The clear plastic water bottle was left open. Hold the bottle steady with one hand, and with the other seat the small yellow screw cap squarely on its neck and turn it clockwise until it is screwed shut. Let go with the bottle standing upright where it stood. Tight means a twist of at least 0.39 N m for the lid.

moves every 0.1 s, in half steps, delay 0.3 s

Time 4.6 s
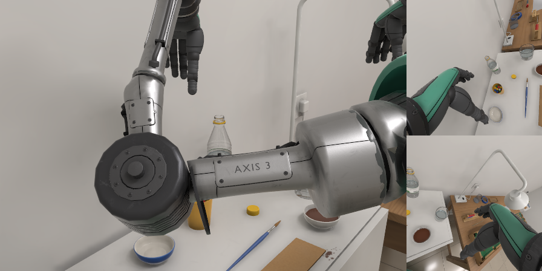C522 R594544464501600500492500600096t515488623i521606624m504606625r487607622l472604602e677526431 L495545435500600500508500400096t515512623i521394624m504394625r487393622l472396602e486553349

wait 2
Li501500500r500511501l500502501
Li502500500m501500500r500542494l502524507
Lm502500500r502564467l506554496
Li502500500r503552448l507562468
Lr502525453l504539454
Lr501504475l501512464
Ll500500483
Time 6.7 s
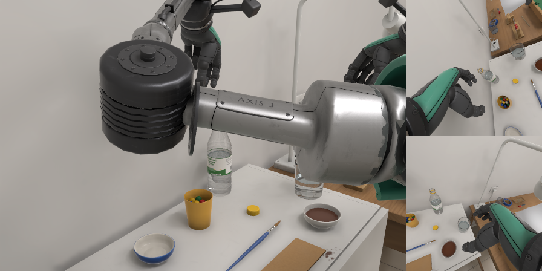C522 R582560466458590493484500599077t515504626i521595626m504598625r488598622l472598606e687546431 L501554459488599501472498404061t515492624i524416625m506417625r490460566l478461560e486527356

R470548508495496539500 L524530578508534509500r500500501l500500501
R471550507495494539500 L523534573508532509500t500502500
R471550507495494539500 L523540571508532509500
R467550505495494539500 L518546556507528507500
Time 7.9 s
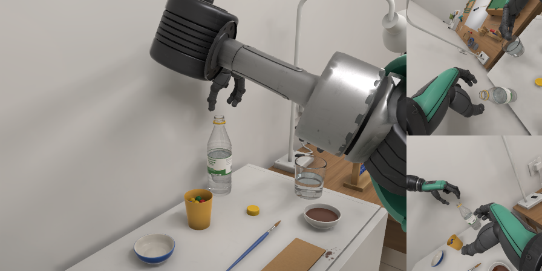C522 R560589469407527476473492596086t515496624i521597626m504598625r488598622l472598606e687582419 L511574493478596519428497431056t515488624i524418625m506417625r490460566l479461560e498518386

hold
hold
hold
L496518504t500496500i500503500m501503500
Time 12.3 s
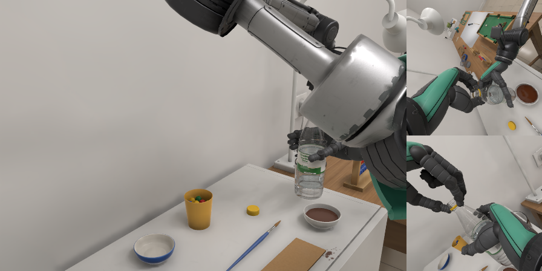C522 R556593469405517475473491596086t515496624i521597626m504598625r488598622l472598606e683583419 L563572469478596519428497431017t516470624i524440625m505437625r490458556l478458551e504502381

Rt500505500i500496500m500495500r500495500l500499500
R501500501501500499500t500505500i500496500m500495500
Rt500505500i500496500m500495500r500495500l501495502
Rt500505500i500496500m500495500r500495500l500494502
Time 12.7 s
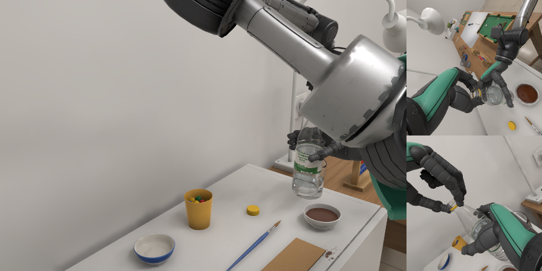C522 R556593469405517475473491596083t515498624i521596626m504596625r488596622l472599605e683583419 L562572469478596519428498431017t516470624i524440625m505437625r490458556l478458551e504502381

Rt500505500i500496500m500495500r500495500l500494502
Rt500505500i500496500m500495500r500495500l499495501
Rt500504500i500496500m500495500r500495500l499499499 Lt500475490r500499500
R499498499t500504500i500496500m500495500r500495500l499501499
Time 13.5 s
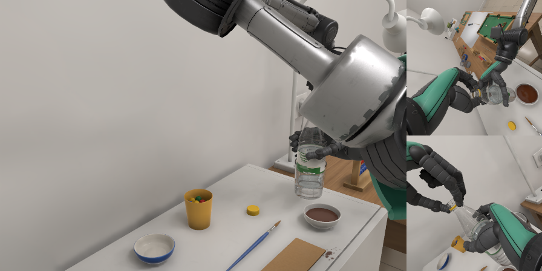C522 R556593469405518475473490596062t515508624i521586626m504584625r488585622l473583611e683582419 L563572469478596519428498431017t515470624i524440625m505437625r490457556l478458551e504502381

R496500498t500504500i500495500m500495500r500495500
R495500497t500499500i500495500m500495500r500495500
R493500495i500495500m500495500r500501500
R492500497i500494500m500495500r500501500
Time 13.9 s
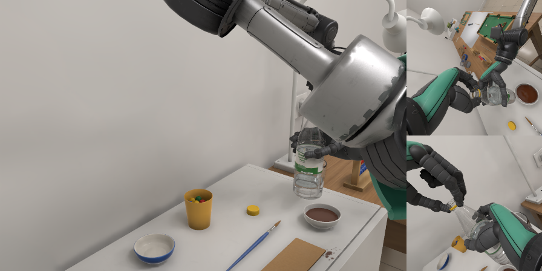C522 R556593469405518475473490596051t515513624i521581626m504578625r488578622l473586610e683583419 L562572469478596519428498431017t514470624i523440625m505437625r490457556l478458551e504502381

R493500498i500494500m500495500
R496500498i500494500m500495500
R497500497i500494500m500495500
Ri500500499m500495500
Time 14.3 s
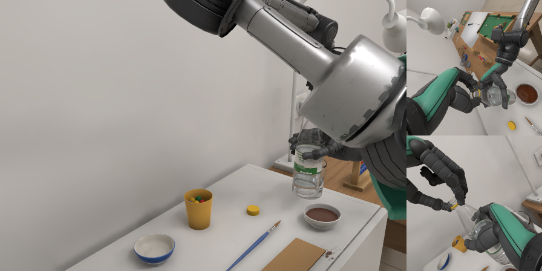C522 R554593468405518475473490596047t515512624i521576626m504572625r488577622l472591609e682584419 L562572469478596519428497431017t514470624i523440625m505437625r490457556l478458551e504502381

Ri500501500m500495500
Rm500495500
Rm500495500
Rm500495500
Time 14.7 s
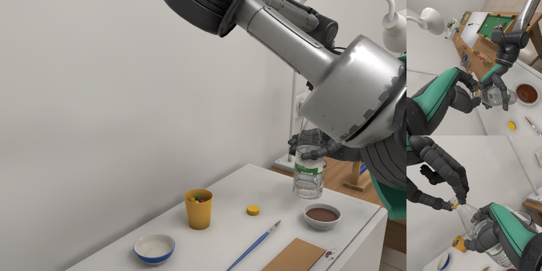C522 R553594468405518475473490596042t515511624i521571625m504565625r488578622l472591609e681584419 L562572469478596519428497431017t514470624i523440625m505437625r490457556l478458551e504502381

Rt500507499i500496499m500499499r500499500
Rt501521497i500489497m500496497r500497500l500499500
Rt502533493i500483496m500493496r500496499
Rt502532492i499483495m500490495r500495499l500498501 L501498499t502481494i498509497m500512495
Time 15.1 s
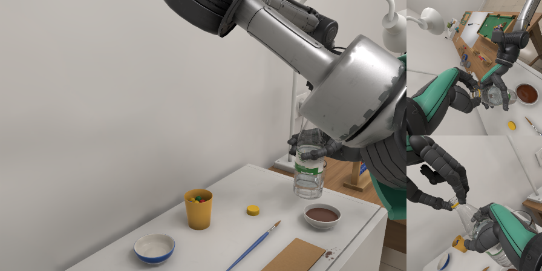C522 R553594468405518475473490596041t515511624i521572626m504561626r488578622l472591609e681584419 L562572469478596519428497431017t514470624i523440625m505437625r490457556l478458551e504502381

Ri499482495m500487495r500496499l500497501 Lt500493498i499503499m500504498
Rt502525494r500497500 L499496499t499500500i500499500m500499500
R500498500i500484496r500497500l500499500 L499494499t499501500
Ri500485497r500497500 L500488500t500501500i500499500m500498500
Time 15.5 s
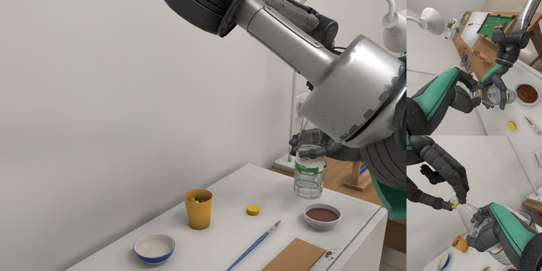C522 R553594468405518475473490596027t515523622i521568624m504561625r488574621l472589609e681584418 L563572469478596519428498431017t515471624i523440625m505437625r490457556l478458551e504502381

Rt503524494i500484496r500497500 L497470497t500502500i500498500m500498500
L489452497500498500500t500505500i500493500m500494500r500501501l500501501
Rr500497500l500499500 L460454498497490497500t500511500i500487500m500490500r500500503l501502504
L429466499496482493500t500515500i500483500m501485500r500502506l500501503
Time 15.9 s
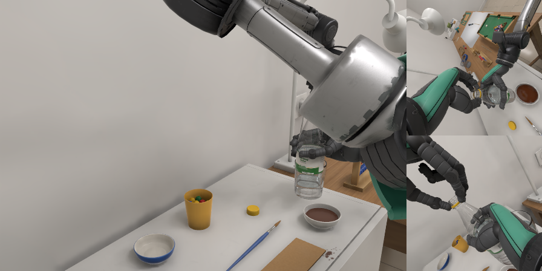C522 R553594468405518475473491596023t515524622i521566623m503559625r488570621l472587610e681584419 L562571470479596519428498431021t514473624i523438625m505436626r490457556l478458551e504502381

L412484498495474488500t501510500r500501504l501502505
Ri499488497m501489495r500497500l500499500 L407498498494468487500r500503504l500500503
L404508498492466485500r500502503l500500503
L409512498492468485500r500501503l500500502
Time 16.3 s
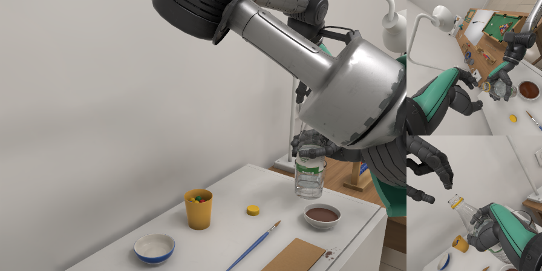C522 R554594468405517475473490596020t514526622i521563623m503558624r488567621l472586610e681584419 L554563469480596517433499426042t514482624i523426625m505425626r490458559l478459554e500504375

Rr500497499l500499500 L422532497494468487500
L439556498494466487500r500500502
L466576501494466487500r500499502l501500501e489528499
L490588501494468487500
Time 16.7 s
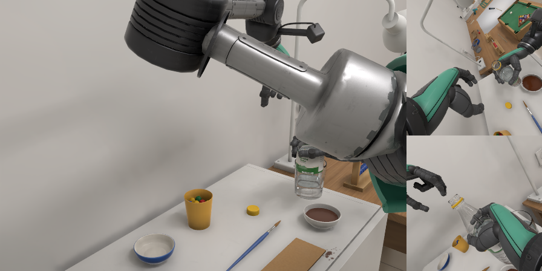C522 R553594468405517475473490596020t515525622i521564623m503558624r488565621l472585610e681584419 L534564468488599508452501412054t515487624i523419625m506418626r490461564l478460557e493512367

L503594500496476490500
L506598500497486494500l500501501
L508602500500494497500
L506604500
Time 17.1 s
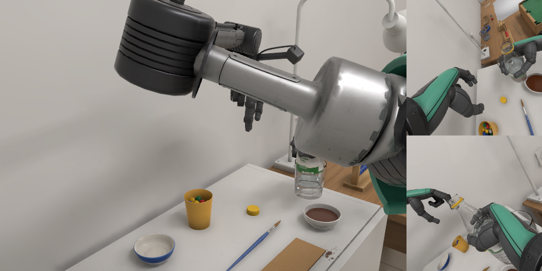C522 R553594468405517475473490596020t515525622i521563623m503557624r488564621l472584610e681584419 L526582468498600500478500403054t515487624i523419625m506418626r490460566l479460559e491518367

L506602500
L506598500
L507584499
L504564499
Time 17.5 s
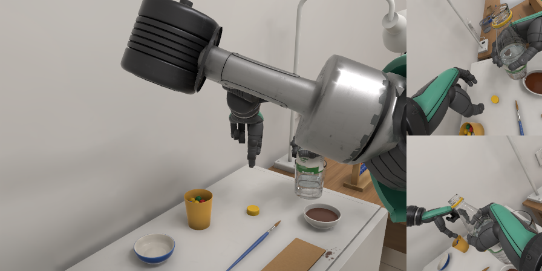C522 R553594468405517475473490596020t515525622i521563623m503557624r488564621l472584610e681584419 L528601468500600500482500402054t515487624i523419625m506418626r490460566l478461560e492519373

L503534500
L501510499
hold
Rt504522495r500496499l500499500
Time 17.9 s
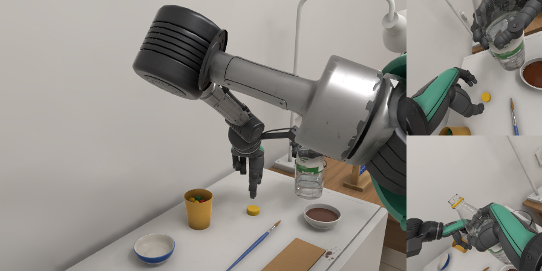C522 R553594468405517475473490596020t515525622i521563623m503557624r488564621l472584610e681584419 L529620468500600500482500402054t515487624i523419625m506418626r490460566l478461560e494524381

hold
L500500500
L500510500
L500530497
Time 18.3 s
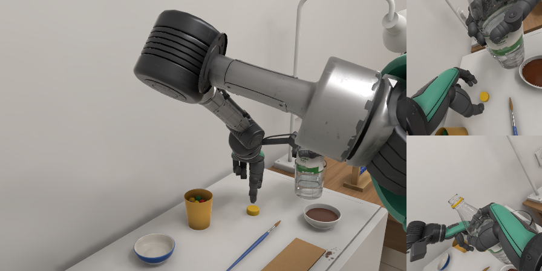C522 R553594468405517475473490596020t515525622i521563623m503557624r487564621l472584610e681584419 L529621468500600500482500402054t515487624i523419625m506418626r490460566l478461560e494525382

L500540497
L500540497
L500532500500498500500
L500526500
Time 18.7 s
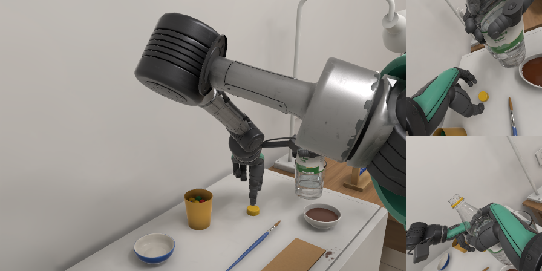C522 R553594468405517475473490596020t516525622i521563623m503557624r487564621l472583610e681584419 L529624468500600500482500402054t515487624i523419625m506418626r490460566l478461560e494526383

L500520500e505506512
L500514500e505500512
L500510497e504500507
Rt502522494i499489497r501496498 L500506497e501502501
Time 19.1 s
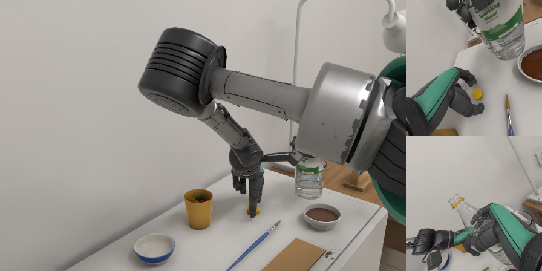C522 R553594468405517475473490596020t516525622i521563623m503557624r487564621l472583610e681584419 L529632468500600500482500402054t515487624i523419625m506418626r490460566l478461560e494531385

hold
hold
L500500497t500497500i500503500m500503500
L500496497t500495500i500505500m500505500
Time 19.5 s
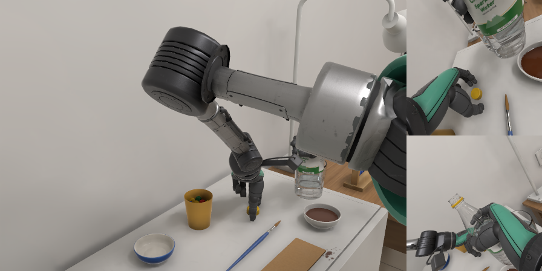C522 R554594468405517475473490596020t516525622i521564623m503557624r487564621l472583610e681584419 L529634468500600500483500402053t515487624i523419625m506419625r490460566l478461560e495530387

R500498500
Lt500496500i500505500m500505500
Lt500496500i500505500m500505500
Rt501521495m502489495 L500498500i500505500m500505500
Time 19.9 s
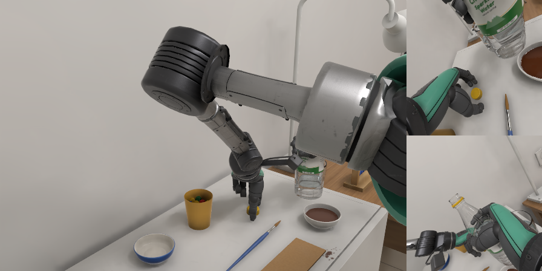C522 R553594468405517475473490596020t516525622i520564623m503557624r488563620l472583610e681584419 L529633468500600500482500402049t515485624i523421625m506421625r490460566l478461560e495530386

Lt500497500i500505500m500505500
Lt500497500i500505500m500505500
Lt500497500i500505500m500505500
Lt500497500i500505500m500505500
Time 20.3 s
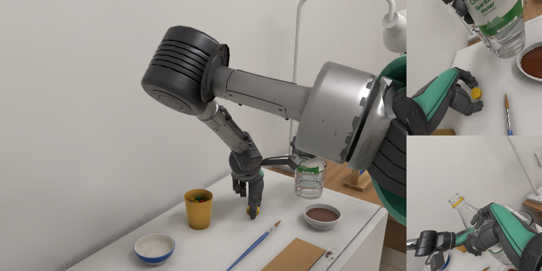C522 R553594468405517475473490596020t516525622i520564623m503557624r488563620l472583610e681584419 L529633468500600500483500402038t515481624i523428625m506427625r490460566l478461560e495530386

Ri500489498m500491495 Lt500496500i500505500m500505500
Li500505500m500505500
Lt500501500i500503500m500500499
Lt500493499i500503499m500503499r500500499l501500499
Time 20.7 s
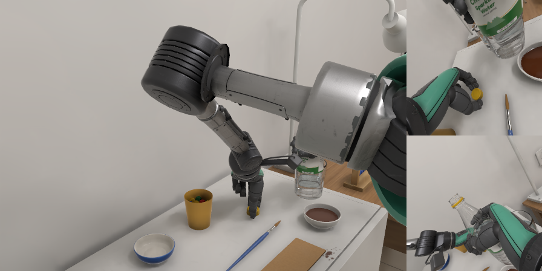C522 R553594468405517475473490596020t515525622i520563623m505556624r488564620l472583610e681584419 L529633468500600500483500402029t515477624i523433625m506433625r490460566l478461560e495530386

Lt501485497i499505498m500506497r500500497l501500497
Lt501479495i499507497m500508497
L500496500t501481495i499508497m500508497r500500497
L500472500t501481495i499510497m500510497r500500497l501500497
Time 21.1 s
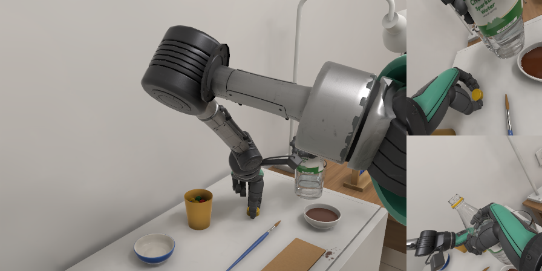C522 R553594468405517475473490596020t515525622i520564624m505556624r488564620l472583610e681584419 L529633468500600500482500402027t515478624i524437626m506435625r490460566l479461560e495530386

L501446499
L500420497r500500497
L500404497t501483496i498508498m499509496r500500497l500500498
L501396499499500501500t501481495m499510496l500500498
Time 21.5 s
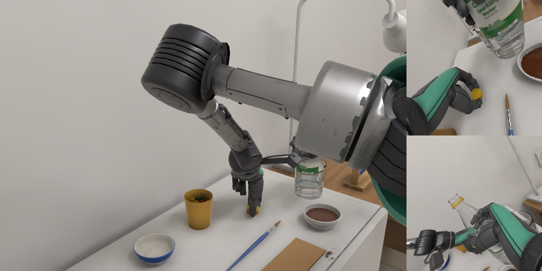C522 R553594468405517475473490596020t515525622i520564624m505556624r488564620l472583610e681584419 L529629468500600500483500402024t515475624i524437625m507435625r490460562l479461556e495526385

L501396499r500499497l500499498
L500402497499494501500t502481495i499509497
L500410497500488500500l500499499
L501424499500478500500
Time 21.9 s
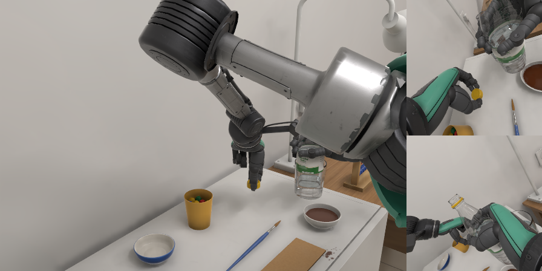C522 R553594468405517475473490596020t515525622i520564624m505556624r488564620l472583610e681584419 L529609468500600500483500402024t515475624i524437625m506436625r490460559l479461553e497511379

R497498500 L500436500499468501500t501481495r500499499l500499499
R484500501 L501440499499464501500t501484496i498507498m500508497
R467502503 L503440500500464500500t501482495i498508498m500509497l500499499
R449504500 L500442500500464500500t501481495r499499499
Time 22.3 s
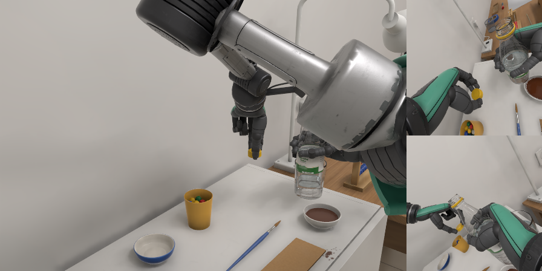C522 R553594468405517475473490596020t515525622i520564624m505556624r488564620l472583610e681584419 L529593468500600501492501400024t516475624i524437625m506436625r490459557l479460552e498506373

R436506501 L499444499500464500500t501484496i499507498m500508497
R429506502 L503442500500464500500t500486497i499507498m500508497r499499499e520476498
R430508503499502499500t503521495r500495498 L507442502500464500500t500487497i499506498m500507497e514486504
R439514504 L517452507500464500500t500486497i499507498e516488518
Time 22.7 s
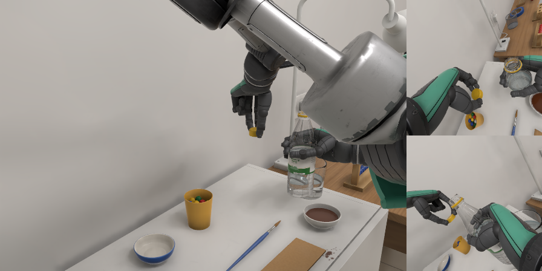C522 R547594468405517475473490596020t515525622i520564624m505556624r488564620l472583610e674585419 L529580468500600500519500402024t516475624i524437625m506436626r490458557l478459551e502499371

R449520503 L528470510500464500500t501484496m499508497e524488532
R467526503 L531504510499466501500t501482495i498508497m499509496e525496545
R483532502 L526534508499466501500t501481495i498509497e521508551
R494528503 L515542505500468500500m500510496e512516546
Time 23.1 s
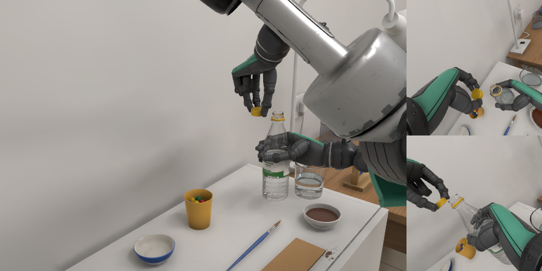C522 R532597469405517475473491596020t515525622i520564624m505556624r488563620l472583610e659584420 L530568469500600500545500411024t516476624i524437625m507436625r490457556l478458551e506495372

R500522500 L507538502501474499500e502520536
R503516500 L500522500501486499500e498514518
R500512497 Lt500487497i499506499m500506498
R500506500
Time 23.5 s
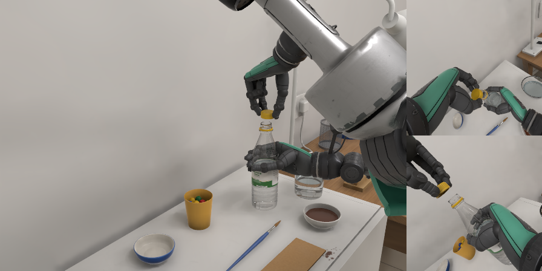C522 R527603469405517475474491596020t515525622i520564624m505556624r487563620l472583610e653582420 L536573471499600500566500425024t516475624i523437625m506436625r490457556l478458551e510496382

hold
hold
hold
hold
